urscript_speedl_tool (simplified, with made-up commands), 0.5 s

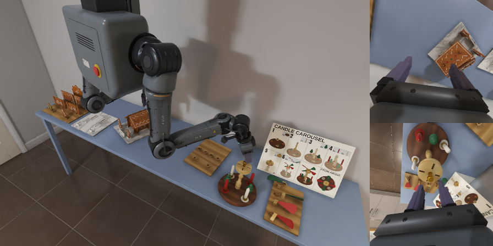R 329 712 703, 33 94 1, -3 0 100, 36. L -192 715 1149, 0 100 0, -96 0 29, 94. Base. Camera 1755, 2 59 80, 100 -4 0

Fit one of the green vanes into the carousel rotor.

right: speedl(in_tool([0.000, 0.000, 0.000, 0.00, 0.00, 0.00]), a=5)
right: rq_move(156)
left: speedl(in_tool([0.000, 0.000, 0.000, 0.00, 0.00, 0.00]), a=5)
left: rq_move(0)
set_base([0.061, -0.072, -0.007])
